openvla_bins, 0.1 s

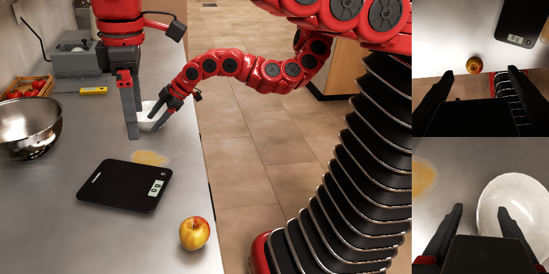R -176 -50 1039, -62 64 46, -30 -73 61, 52. L -124 -33 548, 0 82 58, -12 -58 81, 80. Camera 614, 0 -82 -58

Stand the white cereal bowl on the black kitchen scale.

128 128 128 128 128 128 166 128 128 128 128 128 128 255
